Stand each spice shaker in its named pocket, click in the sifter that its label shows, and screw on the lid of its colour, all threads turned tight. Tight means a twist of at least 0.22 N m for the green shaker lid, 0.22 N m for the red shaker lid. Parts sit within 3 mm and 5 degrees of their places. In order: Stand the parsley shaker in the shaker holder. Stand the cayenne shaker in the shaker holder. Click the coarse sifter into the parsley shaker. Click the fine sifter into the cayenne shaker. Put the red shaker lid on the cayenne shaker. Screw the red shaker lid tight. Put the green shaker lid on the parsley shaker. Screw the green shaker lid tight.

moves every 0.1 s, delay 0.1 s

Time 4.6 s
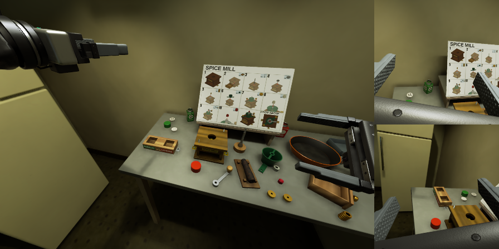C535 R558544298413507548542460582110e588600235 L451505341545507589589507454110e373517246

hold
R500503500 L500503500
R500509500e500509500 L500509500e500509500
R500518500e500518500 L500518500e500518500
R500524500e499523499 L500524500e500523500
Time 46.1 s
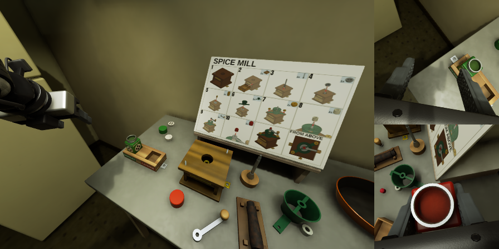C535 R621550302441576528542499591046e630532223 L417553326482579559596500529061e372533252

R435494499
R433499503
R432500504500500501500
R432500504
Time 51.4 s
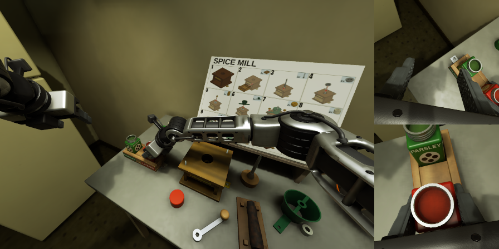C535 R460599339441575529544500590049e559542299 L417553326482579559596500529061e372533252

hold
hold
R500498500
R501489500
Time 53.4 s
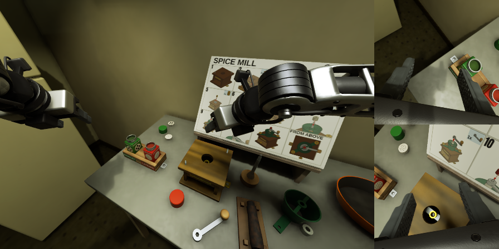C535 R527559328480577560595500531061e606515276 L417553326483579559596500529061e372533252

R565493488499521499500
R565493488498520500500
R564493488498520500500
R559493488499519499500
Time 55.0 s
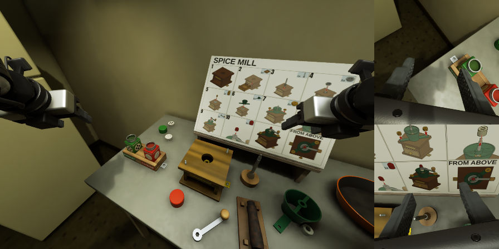C535 R577553318514579560597500477061e627522243 L417553326483579559596500529061e372533253

L523516531501507501500e509505530
L529521540501508501500e514508538
L534524546501509500500e520512542
L536524548501510500500
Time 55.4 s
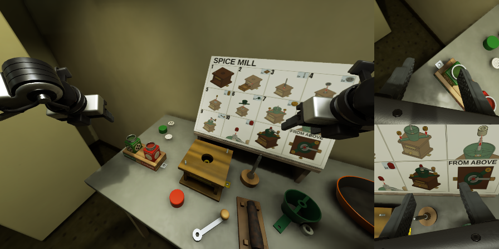C535 R577553318514579560597500477061e627522243 L428561341488578561598500519061e376535265

L537526549502511500500
L537526549502511500500
L537526549502511500500
L537526549502511500500
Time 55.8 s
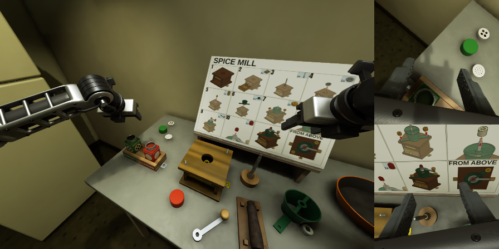C535 R577553318514579560597500477061e627522243 L442571359496577563600500505061e387542282

L537526549502511499500
L537525549502511499500
L537525549502510500500e543509527
L537526548501510500500e546506524
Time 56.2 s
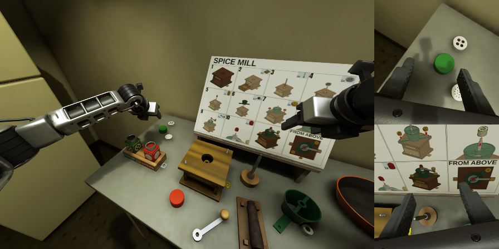C535 R577553318514579560597500477061e627522243 L460583383508576565599500487061e403548295

L534523544502510499500
L530520539502509499500
L522515530501506500500
L515510520501504500500
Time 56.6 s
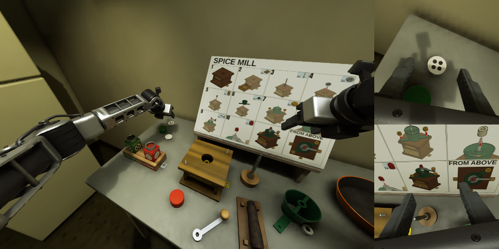C535 R577553318514579560597500477061e627522243 L474593401517575564597500474061e424551304

L507504510
R500500500 L502501503
hold
hold
L499511502500500500488
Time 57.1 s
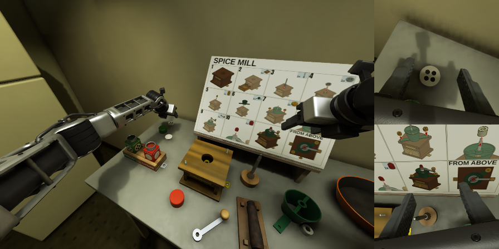C535 R577553318514579560597500477061e627522243 L477595405519575564596500472061e432551306

L498522504
L498525504
L499521503
L500518502
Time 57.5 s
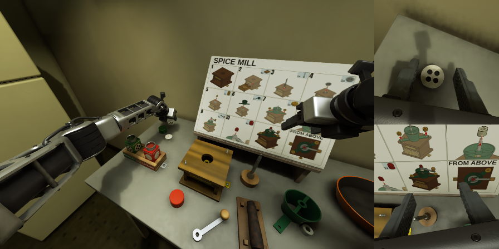C535 R577553318514579560597500477061e627522243 L476602406519575564596500472049e435553306

L500515501
L500509500
hold
hold
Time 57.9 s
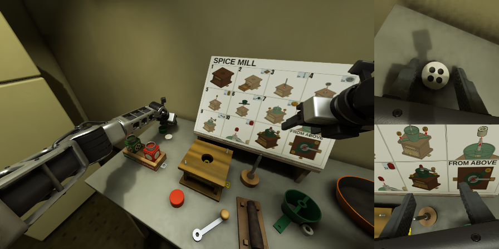C535 R577553318514579560597500477061e627522243 L476608406519575564596500472049e438556305

L500500500500500500475
hold
hold
hold
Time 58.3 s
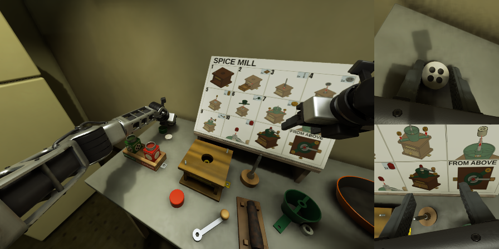C535 R577553318514579560597500477061e627522243 L476608406519575564596500472036e438556305

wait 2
L499489499
L498478497
L494467490
L490462481
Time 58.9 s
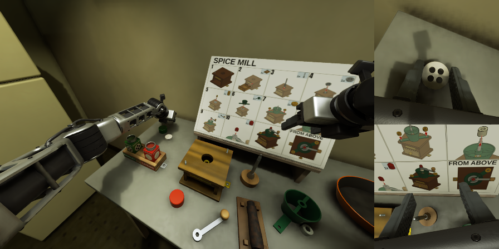C535 R577553318514579560597500477061e627522243 L476602405519575564596500472036e435554306

L486455475
L484453470
L480457464
L477465458
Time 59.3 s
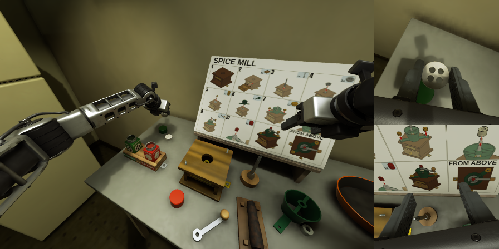C535 R577553318514579560597500477061e627522243 L469583394519574564596500472036e417548302

L474475453
L473485450
L472494448
L471500447
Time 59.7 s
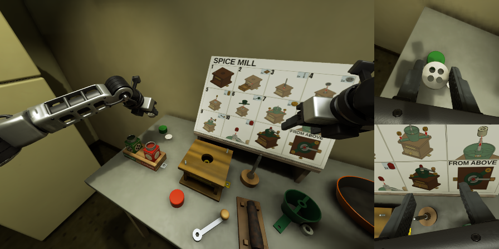C535 R577553318514579560597500477061e627522243 L458573373519574564596500472036e398545292

L470504447
L471505448
L474506452
L478506458
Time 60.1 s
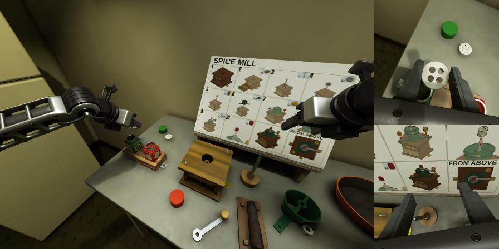C535 R577553318514579560597500477061e627522243 L445574351519574564596500472036e381543273

L484505469
L489504480
L495502490
hold
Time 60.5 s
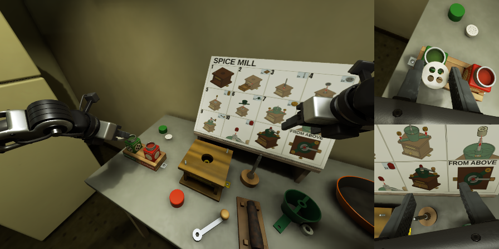C535 R577553318514579560597500477061e627522243 L439576339519574564596500472036e374539258

L500501500
hold
L500501501
L502502507
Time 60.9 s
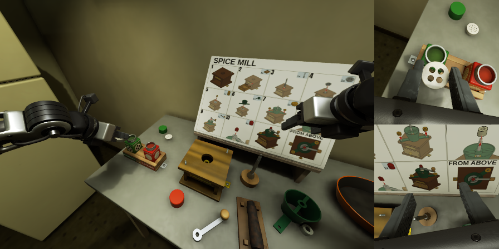C535 R577553318514579560597500477061e627522243 L439576339519575564596500472036e374539257

L503504514
L505506520
L506506521e507504518
L504507517501500500500
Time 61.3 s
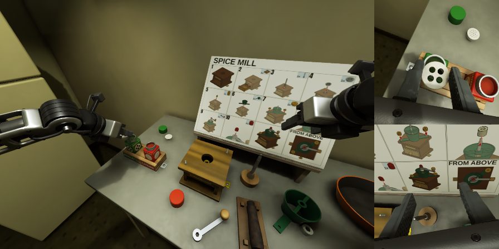C535 R577553318514579560597500477061e627522243 L441578345519575564596500471036e376541262

L502506511
L501506505
L500505502
L500507500
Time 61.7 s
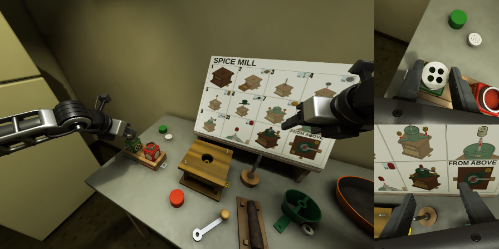C535 R577553318514579560597500477061e627522243 L442581349519574564596500471036e377542266

L501507499
L501504500
L500501500
hold
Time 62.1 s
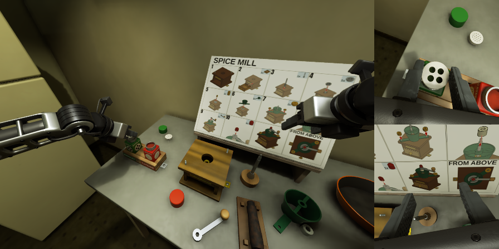C535 R577553318514579560597500477061e627522243 L442583349519574564596500471036e378543266

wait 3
L500507500
L500514500
L500518500
L499523499
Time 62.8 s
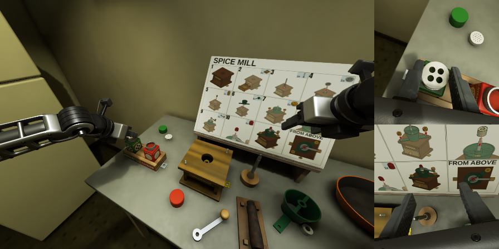C535 R577553318514579560597500477061e627522243 L442584350519573566596500471036e377543266

L499524499
hold
hold
L499513500
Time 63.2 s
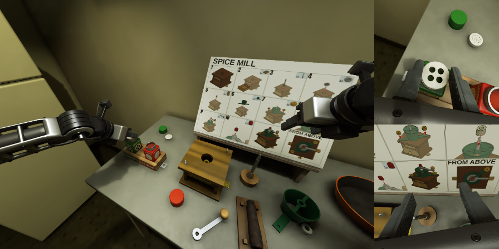C535 R577553318514578560597501477061e626522244 L442584350520571568596500471036e377543266

L499503500
L500496500
L500490500
L500490500
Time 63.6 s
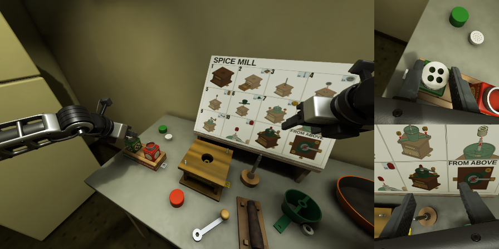C535 R577553318514579560597500477061e627522243 L442584349519574565596500472036e377543265

hold
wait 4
L499500499
hold
hold
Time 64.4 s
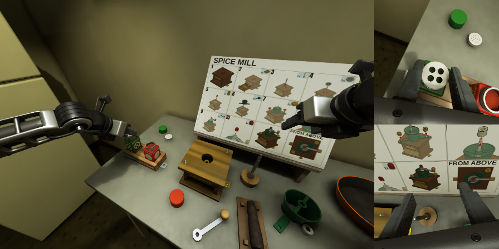C535 R577553318514579560597500477061e627522243 L442581349519574564596500471036e377542266

hold
L500504500
L500507500
L500508500
L499505500500500500517
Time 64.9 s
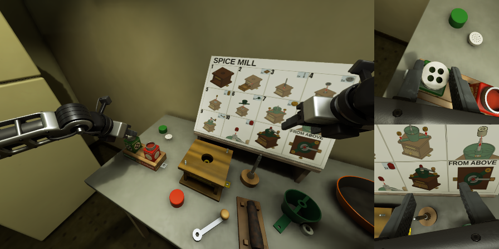C535 R577553318514579560597500477061e627522243 L442583349519574564596500472036e377543266

L499503500
hold
hold
L501498500500500500509
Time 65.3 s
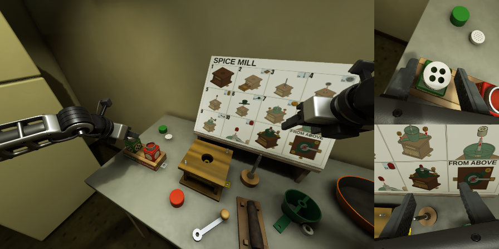C535 R577553318514579560597500477061e627522243 L441584349519574564596500472053e377543265

L503489501
L506483504499498500500
L516491512499493501500
L527504521499488501500
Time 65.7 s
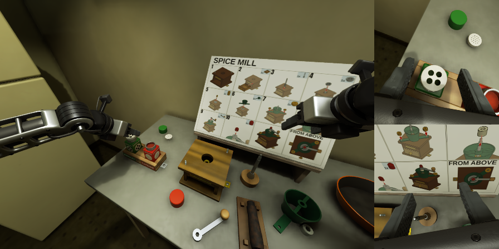C535 R577553318514579560597500477061e627522243 L443580350518574564596500473062e378543267

L534514526499485500500e535515546
L535517526498483500500
L536518526498483500500
L536519526499484500500
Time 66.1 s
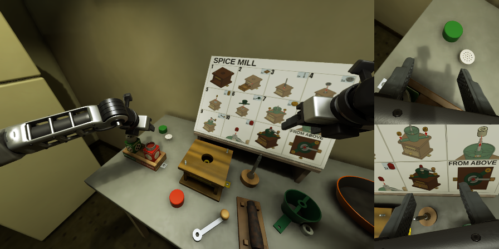C535 R577553318514579560597500477061e627522243 L456585360504576565600500493062e393549286

L534518524499485500500
L531516522499486500500
L524512517499489500500
L516509511500493500500
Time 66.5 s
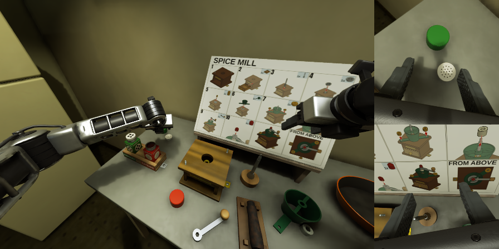C535 R577553318514579560597500477061e627522243 L471592371490577562599500516062e415554300

L508504506500497500500
L502502502500499500500
hold
hold
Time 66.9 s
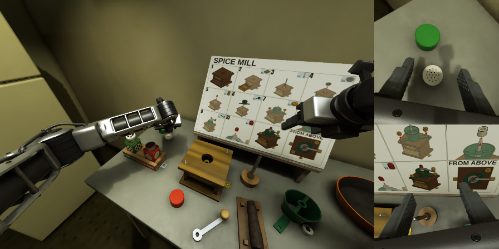C535 R577553318514579560597500477061e627522243 L475595374485578561597500523062e422555302

L500511501500500500487
L500522503
L500525503
L499521503
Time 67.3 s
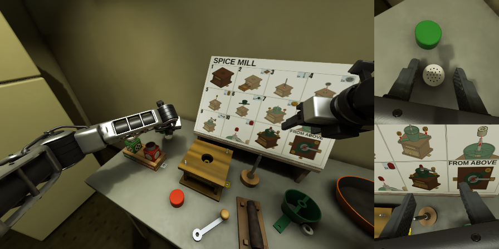C535 R577553318514579560597500477061e627522243 L475600375485578561597500523049e423557302

L500518502
L500515502
L500509500
hold
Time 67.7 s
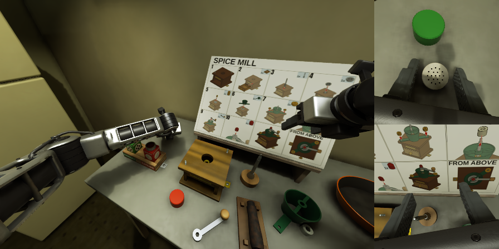C535 R577553318514579560597500477061e627522243 L475607376485578561597500523049e424561301

hold
L500499500500500500476
hold
hold
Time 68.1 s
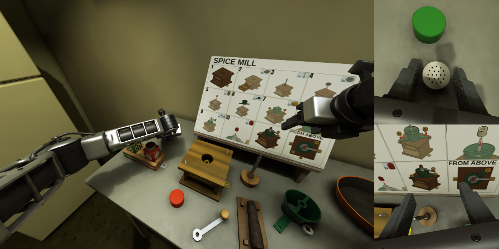C535 R577553318514579560597500477061e627522243 L475608375485578561597500523044e424561301

hold
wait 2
L500490499
L499478498
L498468493
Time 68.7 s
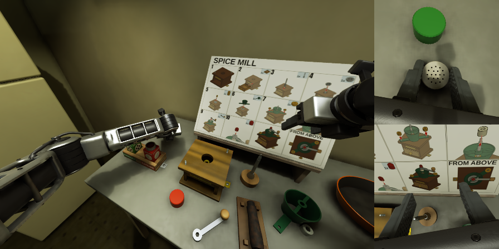C535 R577553318514579560597500477061e627522243 L475607375485578561597500523035e424560301

L498462487
L498457484e488480502
L497456481
L495458476
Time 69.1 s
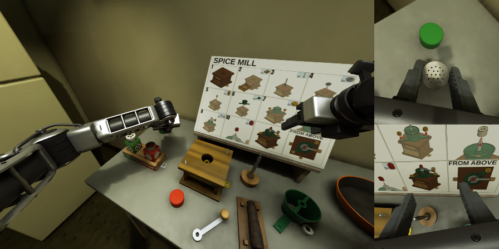C535 R577553318514579560597500477061e627522243 L474593371485577562597500523035e419554302

L495463471
L494474464
L493485457e481491493
L492495453e479487492
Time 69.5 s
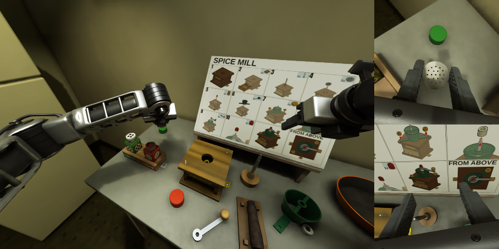C535 R577553318514579560597500477061e627522243 L472576360486577562597500523035e413548301

L492501452e480484492
L492506454e484481493
L493509458e486481494
L495509468e491486496
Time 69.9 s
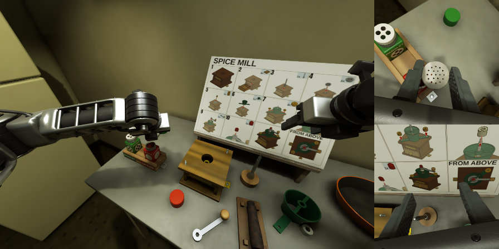C535 R577553318514579560597500477061e627522243 L468574338485577562597500523035e405541297

L497506478
L498504489
hold
hold
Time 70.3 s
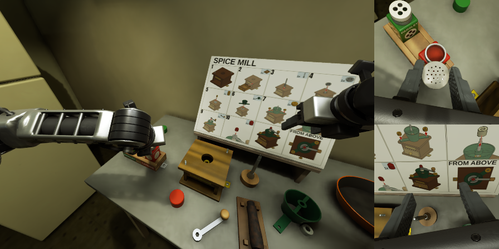C535 R577553318514579560597500477061e627522243 L467577328485577561597500523035e403538296

hold
hold
L498502506
L496505514
L494507520
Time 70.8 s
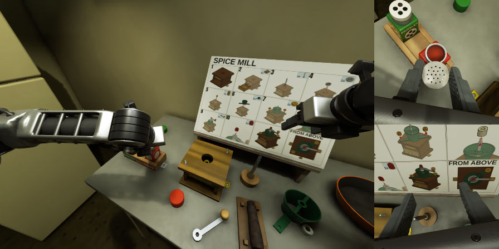C535 R577553318514579560597500477061e627522243 L466577329485578561597500523035e402538296

L494507522
L495507517
L497507511
L499507505
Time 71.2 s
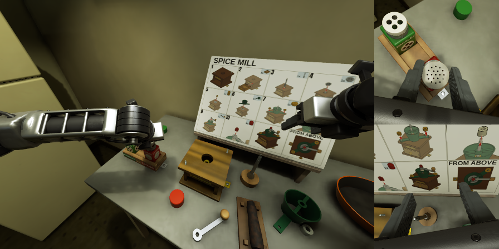C535 R577553318514579560597500477061e627522243 L464580337485578561597500523035e401539294

L500506501
L500506500
L500507500
L500505500
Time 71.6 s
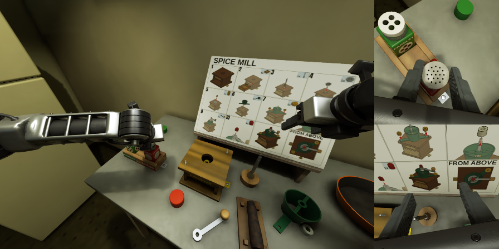C535 R577553318514579560597500477061e627522243 L464583338485578561597500523035e400541294

hold
hold
L500507500
L500514500
